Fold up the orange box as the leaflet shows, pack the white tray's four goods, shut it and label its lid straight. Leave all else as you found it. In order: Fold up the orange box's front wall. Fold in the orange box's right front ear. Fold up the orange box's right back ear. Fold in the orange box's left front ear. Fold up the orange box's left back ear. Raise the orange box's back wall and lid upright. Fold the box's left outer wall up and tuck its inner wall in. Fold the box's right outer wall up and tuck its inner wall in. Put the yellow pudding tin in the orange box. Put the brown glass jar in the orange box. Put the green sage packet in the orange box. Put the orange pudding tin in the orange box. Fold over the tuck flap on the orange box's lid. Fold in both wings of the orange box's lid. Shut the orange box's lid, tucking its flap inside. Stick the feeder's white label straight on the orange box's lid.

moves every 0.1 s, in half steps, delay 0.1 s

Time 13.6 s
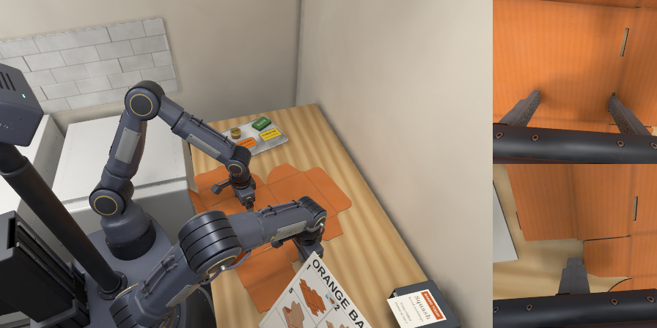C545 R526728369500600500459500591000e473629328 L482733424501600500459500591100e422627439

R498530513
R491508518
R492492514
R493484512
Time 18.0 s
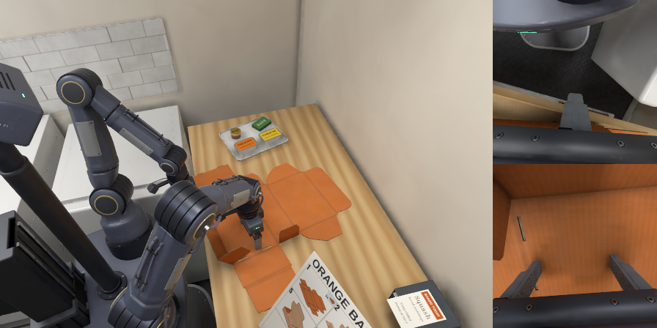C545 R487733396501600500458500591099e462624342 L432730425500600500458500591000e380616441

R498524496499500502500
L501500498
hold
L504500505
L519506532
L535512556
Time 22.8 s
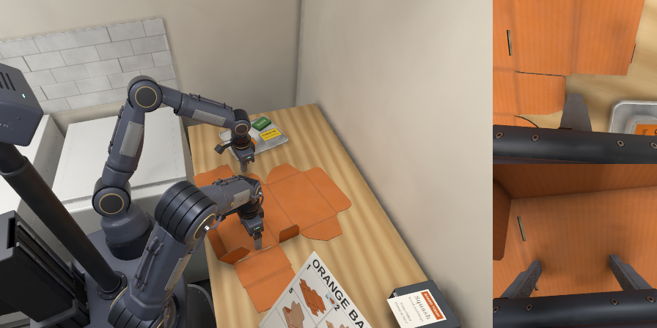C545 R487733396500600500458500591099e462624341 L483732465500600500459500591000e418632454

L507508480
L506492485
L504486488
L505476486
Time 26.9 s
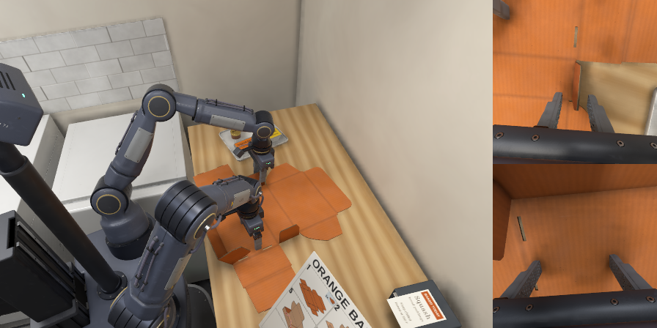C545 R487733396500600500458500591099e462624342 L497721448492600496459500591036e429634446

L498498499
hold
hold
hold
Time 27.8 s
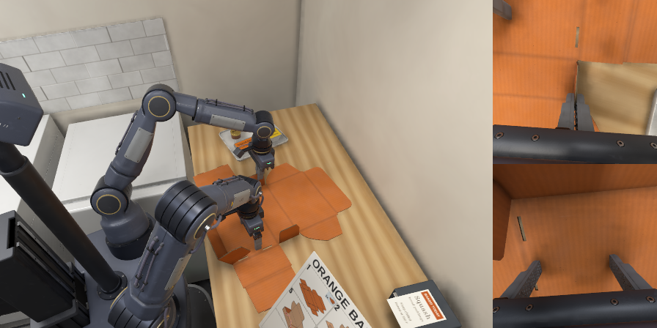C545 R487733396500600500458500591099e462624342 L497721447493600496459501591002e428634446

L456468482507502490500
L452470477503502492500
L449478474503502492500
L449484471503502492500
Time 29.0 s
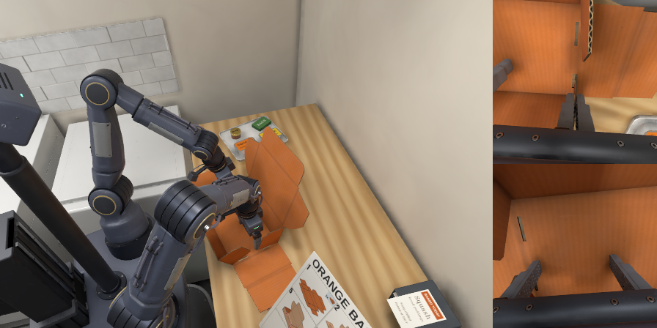C545 R486733396500600500455500590099e462624342 L471720436527596512458500591002e395617440

R491480488500492500460 L484536491504502495500
R480438480498478499460 L490532493502502494500
R478412479500468500500
R481422478499464502460
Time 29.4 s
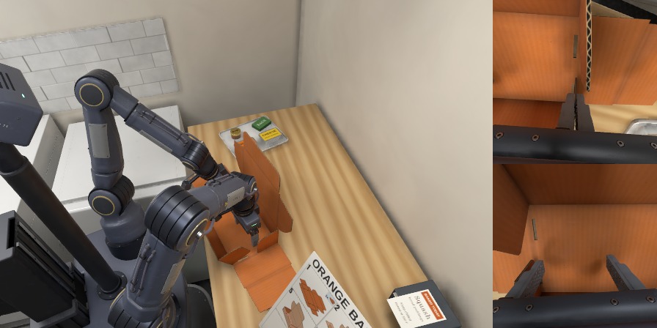C545 R484725393501600500446500584082e459621337 L469723435534593516458500591002e393616438

R490446483499462502473
R495466486500462500500
R501478488500462500500
R502480487500462500500
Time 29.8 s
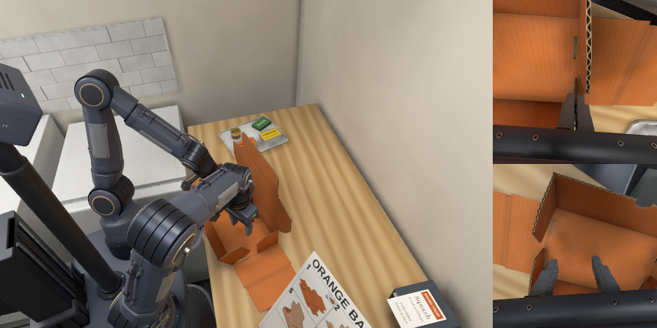C545 R481714390500600500424500565048e455618327 L469723435534593516458500591002e393616438

R501482488500462500500
R502484487500464500500
R502486487500464500500
R501488486498462499500
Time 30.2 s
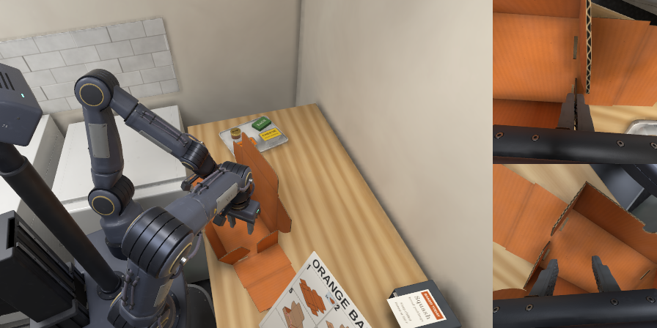C545 R482709387500600500407500538048e454617321 L469723435533593516458500591002e393616438

R500492483497462500500
R500492483499462502500
R502494481500462500500
R500496480500462500500
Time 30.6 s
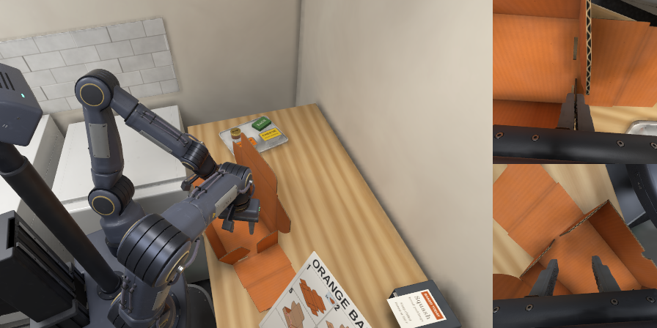C545 R482708383500600500400500510048e453617317 L469724435533593515459500591002e393616438

R497498480500464500500
R498500479500464500500
R498502479500464500500
R497502478500462500500
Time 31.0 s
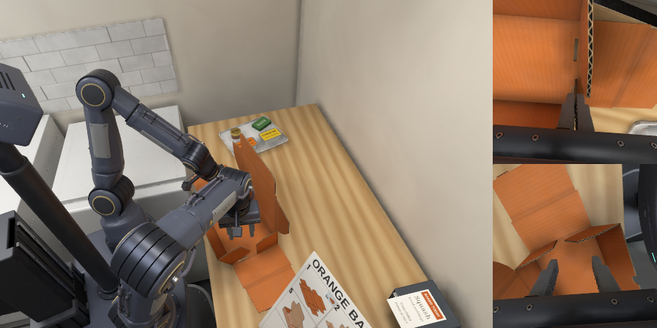C545 R482708379500600500401500486048e452617314 L469724435533593515459500591002e394616438

R497502478500462500500
R498504479500464500500
R500502487500478500500
hold
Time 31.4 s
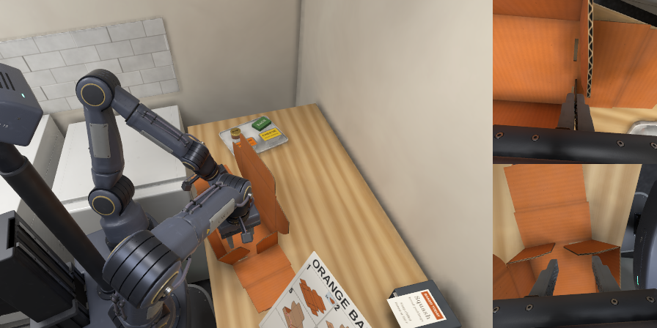C545 R481708374500600500408500460048e450617311 L469724435533593515459500591002e394616438

hold
hold
R498514499500498500500
R501526498499496502500
R509522502
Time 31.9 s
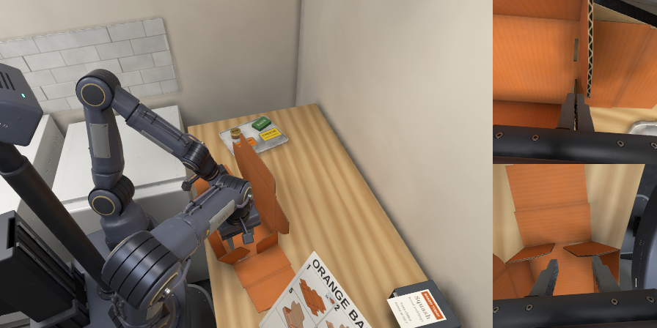C545 R481709374500600500409500458048e450617310 L469724435533593515459500591002e394616438

R518512509
R521510508
R523512510
R523516510
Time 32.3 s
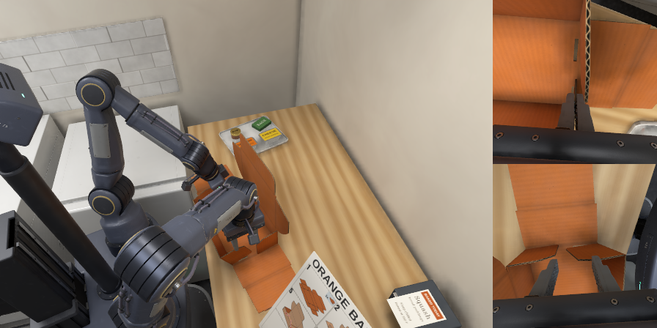C545 R485712376499600500410499457048e455618314 L469724435533593515459500591002e394616438

R523518510 L498514499499502504522
R521522508
R517522508
R509522504
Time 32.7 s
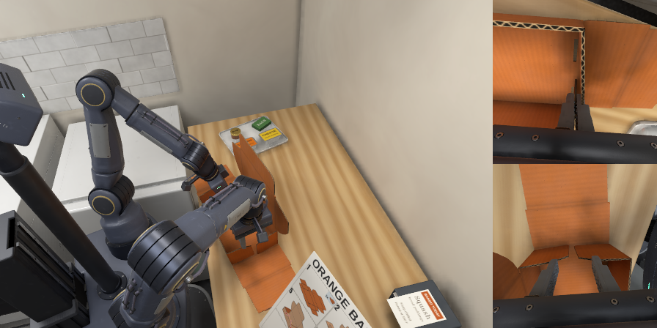C545 R490714378499600500410499457048e458619317 L469724435533593515459500591002e394616438

R504518501 L500506500498500503500
R503520500
L498494499
L489466494
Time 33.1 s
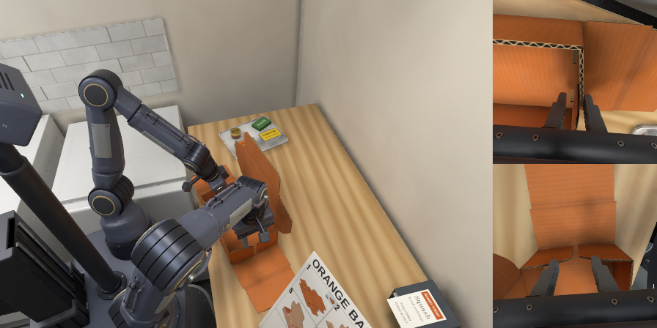C545 R491715378500600500410500457047e459620317 L469726435532594514459500591024e395616439

L480436497500500500476
L475430524
R501520498499500502500 L475440559500498503500
L473464585497498508500
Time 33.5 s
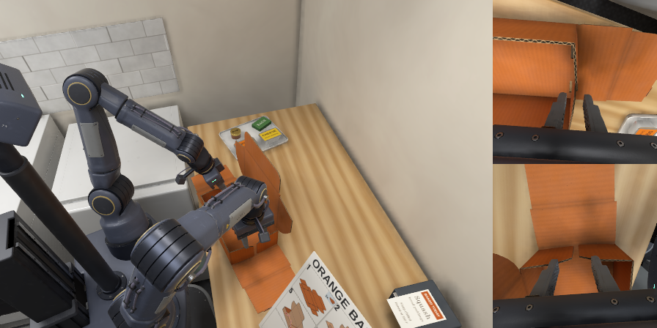C545 R491715378501600500410501457047e459620317 L465715436532594514459500591024e383616440

L468486596495498514500
L461502598492498517500
L457514597492500521500
L460530590489500524500
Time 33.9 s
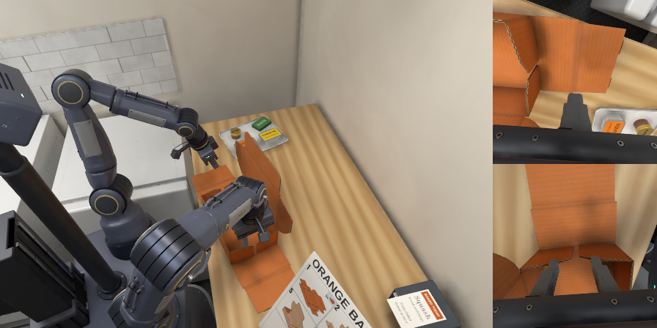C545 R491715378501600500410501457047e458620317 L457710456523597511458500591000e376616442

L463548582488500526500
L471572561489500524500
L484584535492502521500
L494556515
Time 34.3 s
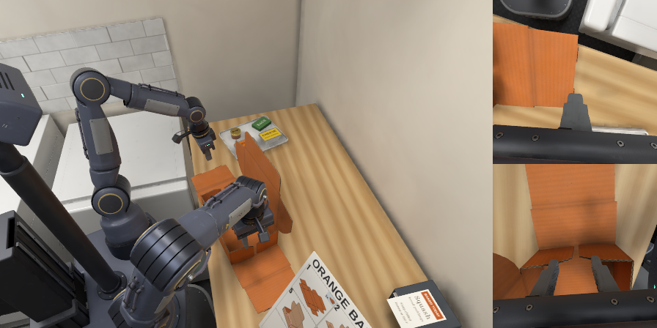C545 R491715378501600500410501457047e458620317 L449721473506600502458501591000e387618446

L499520504500500503500
hold
hold
hold
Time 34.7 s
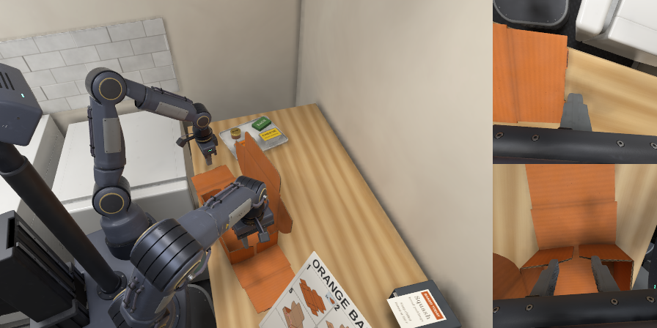C545 R491715378501600500410501457047e458620317 L448728475501600500458500591000e394620449

hold
hold
L503498500
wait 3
L502522497500500503500
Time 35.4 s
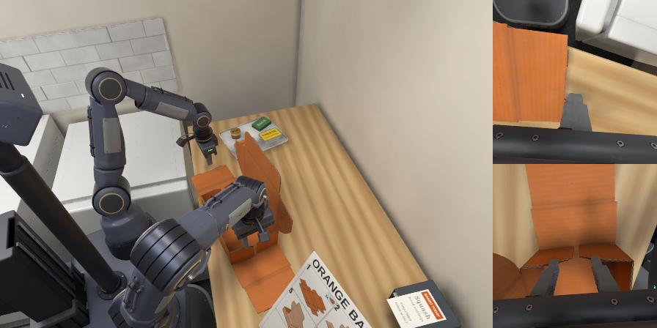C545 R491715379501600500410501457047e458620317 L449728475501600500458500591000e394620449

L502540494
L505532486
L508510483
L507494488
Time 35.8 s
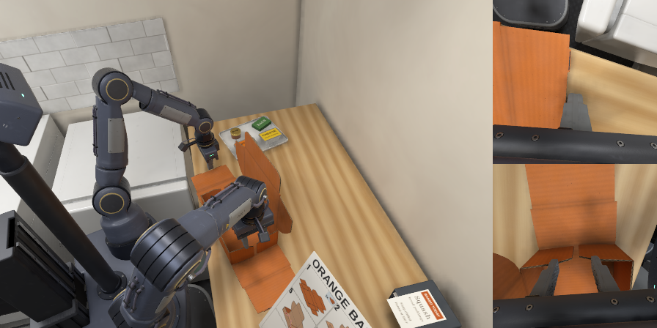C545 R491715379501600500410501457047e458620317 L449734473499600500458499591000e398622450

L506484489
L507474488498500499500
L508466486
L511458478
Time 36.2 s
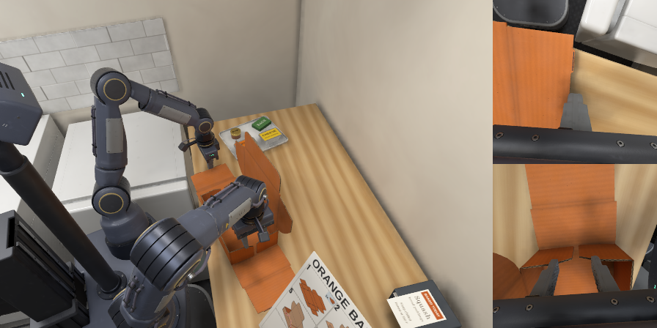C545 R491715379501600500409501458047e458620317 L449731473499600501458499591000e396621449

L514454471
L518456463
R501520498 L521462458
L524470455
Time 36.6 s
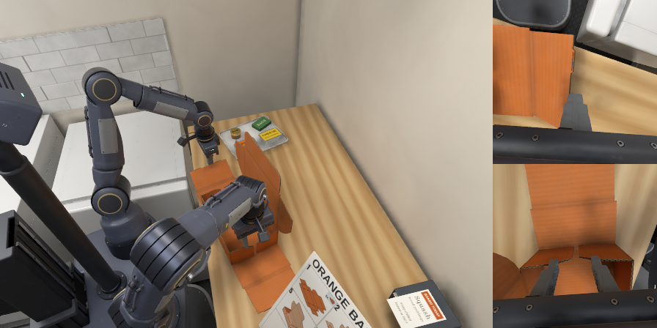C545 R491715379501600500409501458047e458620317 L452720468499600501457499590000e391618446

L523480452
L526492449
L526508449
L522526457
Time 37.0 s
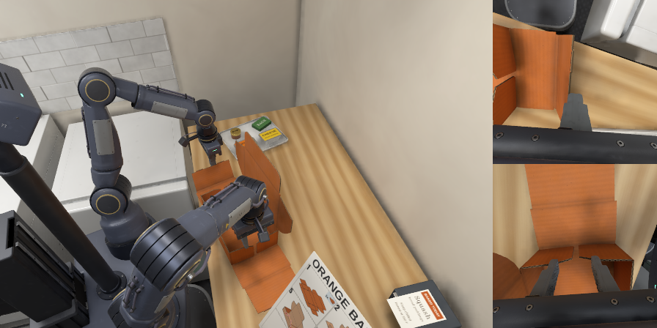C545 R491715379501600500409501458047e458620317 L455716460499600501457499590000e391618444

L514540468
L506554489
L499558504
L497540508
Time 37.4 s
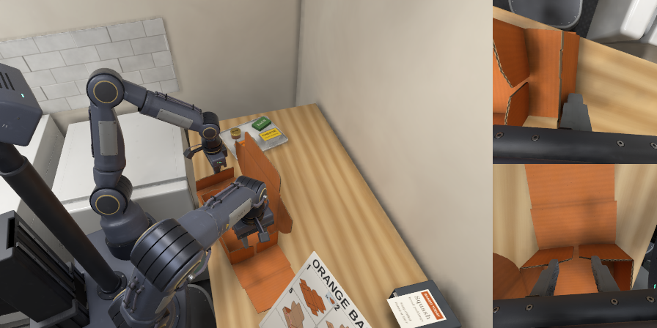C545 R491715379501600500410501457047e458620317 L458724454500600500458500591000e397619444

L499512502
L500486497
L503466492
L510452480
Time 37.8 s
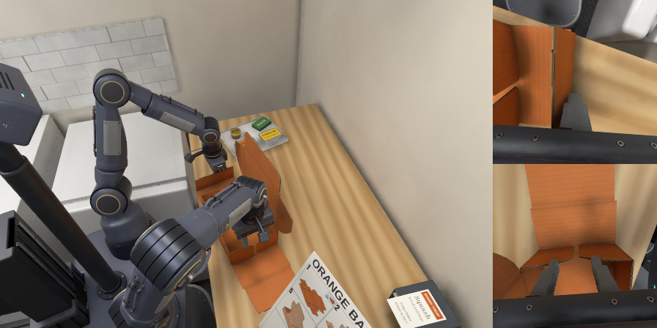C545 R491715379501600500410501457047e458620317 L458728455500600500458500591000e399619445

L516448469500500500514
L518450466
L518456466498500499530
L519466462
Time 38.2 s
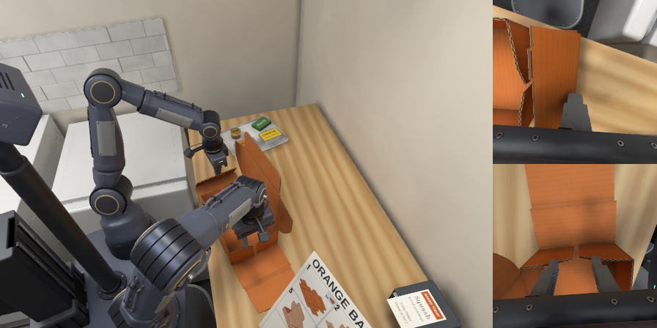C545 R491715379501600500410501457047e458620317 L460717450499600500458499591000e394618442

L521476456500500500540
L523488452500500500500
L523498452
L520508457
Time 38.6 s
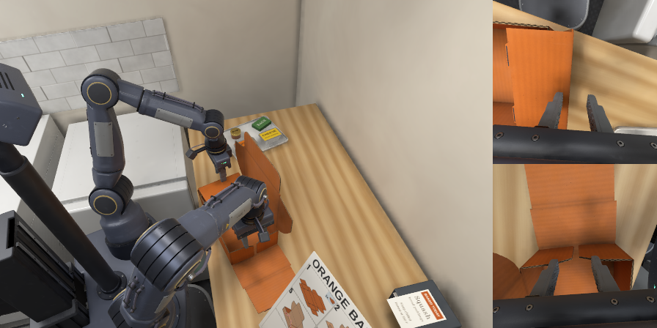C545 R491715379501600500410501457047e458620317 L464712442499600500457500590040e396617441

L515514466
L508514483
hold
L501504498
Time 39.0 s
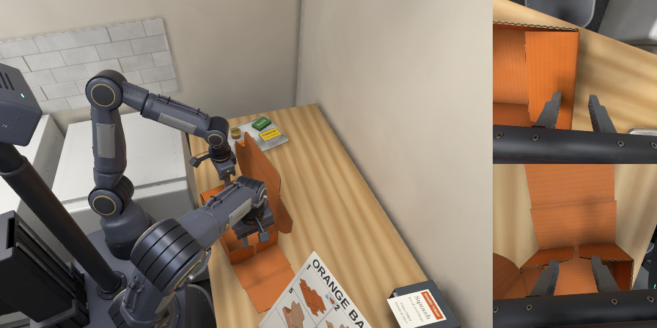C545 R491715379501600500410501457047e458620317 L467713435500600500457500590040e399618439

hold
R501518498 L501506498501500498488
R501508498499500502500 L502518497508500486500
R500498500500500500500 L505530496516500472484
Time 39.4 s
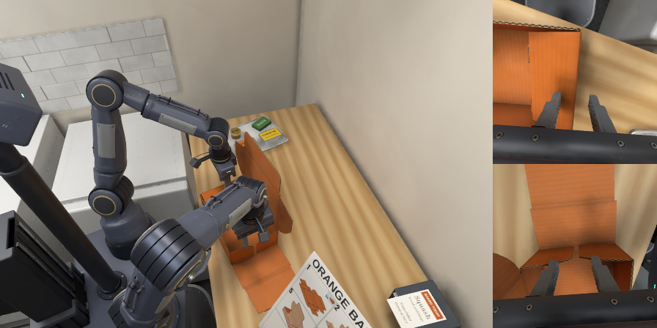C545 R491715379501600500410501457047e458620317 L468714434502600501457500590040e398617439

R498498499 L506540499518498466500
L502544504516498465496
L502544507518500463500
R497500500 L501548506518500466500
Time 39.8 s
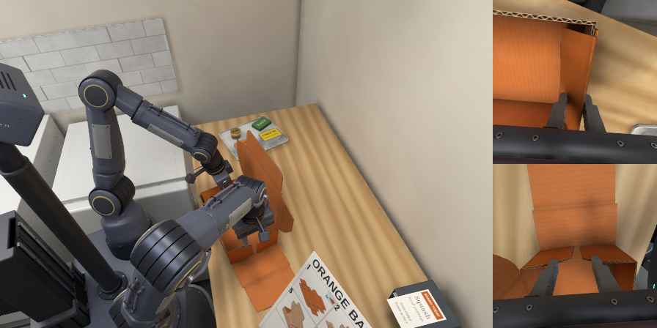C545 R491715379501600500410501457048e458619317 L469721434523597511457500590022e395616437

L500542503512500477500
L497530500506500489500
L497516500
L497508500501500498490
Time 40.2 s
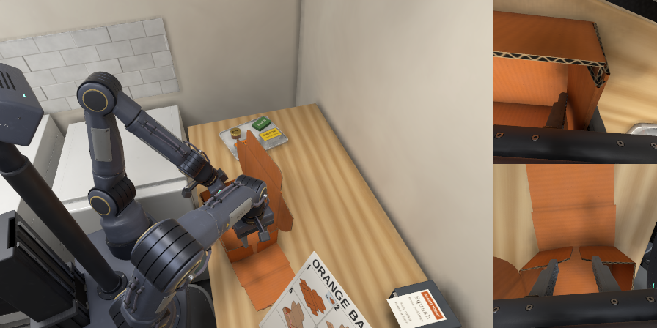C545 R491715379501600500410501457048e458619317 L470728435541589519457500590022e397615431

L497504500500500500490
L497504500500500500490
L500504500500500500491
L500502500
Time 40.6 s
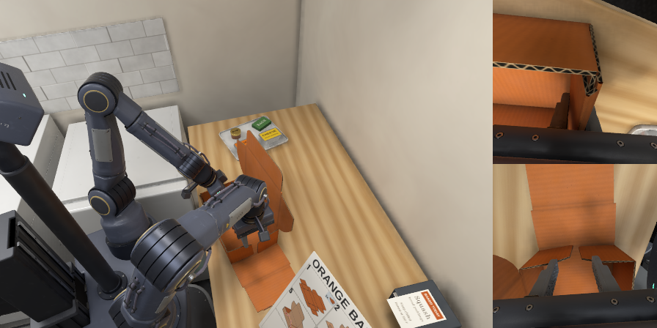C545 R491715379501600500410501457048e458619317 L469729435541589519457500590014e397615431

hold
hold
hold
hold
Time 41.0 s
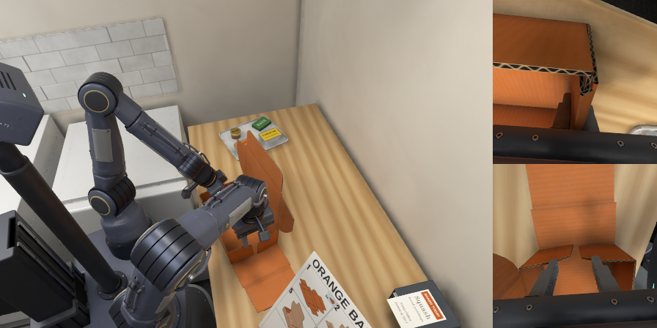C545 R491715379501600500410501457048e458619317 L469729435541589519457500590010e397615431

L500508500
L499514502
L499520502
L499524502
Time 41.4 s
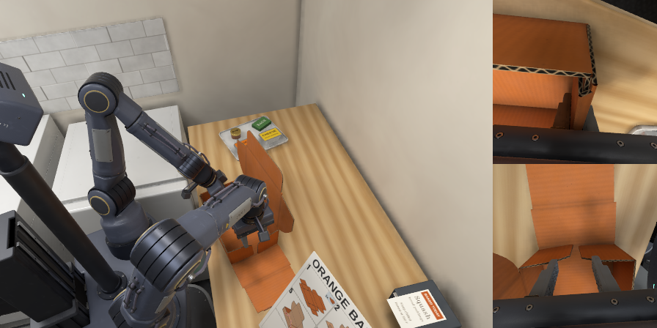C545 R491715379501600500410501457048e458619317 L469729435541589519457500590010e398615431

L498528503
L498530503501500498500
L499526504
hold
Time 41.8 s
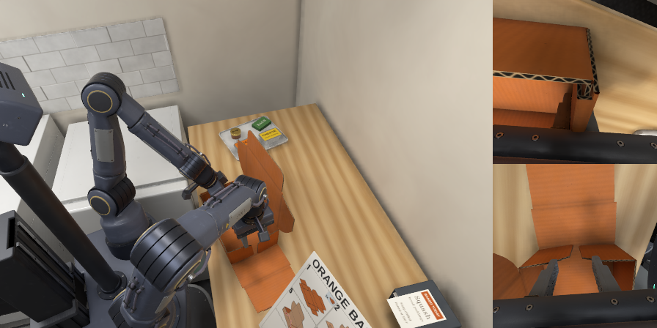C545 R491715379501600500410501457048e458619317 L469731435539590518457501590010e400615431

R500500500 L500500500500500500500
hold
hold
hold
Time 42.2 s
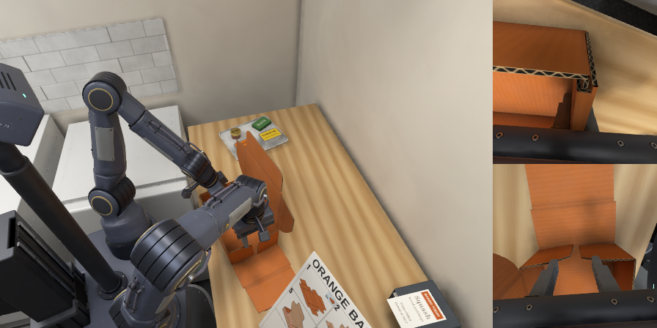C545 R491715379501600500410501457048e458620317 L468731434535592516457500590010e399616433

hold
L505496504
hold
R497494498500502500460 L504494505503500492496
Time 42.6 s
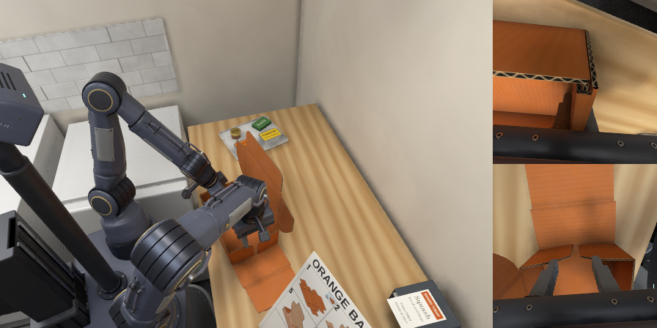C545 R491715379501600500410501457048e458620317 L468731434536592517457501590009e399616433

R494476491500512500460 L505492504502500494497
R492458481502524501460 L502492507
R498468479500532503461 L498494519504498495508
R504490481499536502500 L492496531501500498500
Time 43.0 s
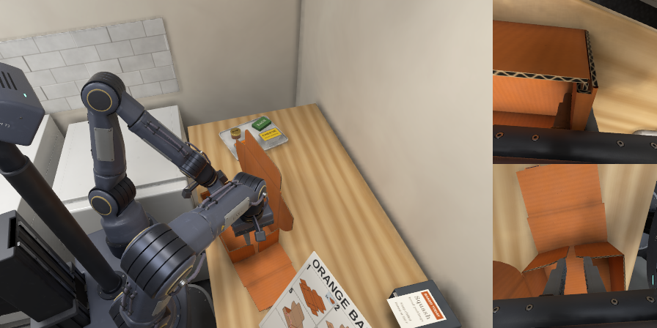C545 R490709376501600501405501469017e455618314 L469730436538591518457501590009e398616432

R509502484500540500500 L489498542
R509502484500540500500 L489498542
R510502483500538500500 L488498539
R510502483500538500500 L488498539
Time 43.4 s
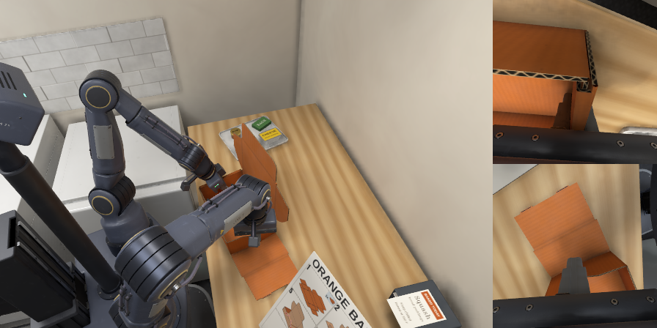C545 R492709373500600500400500497000e453618313 L467730444538591518457500590009e395616436

R509504484500540500500 L490498540
R510504483498540499500 L490500537
R516506479498538499500 L493504522
R521510476500538500500 L498506506
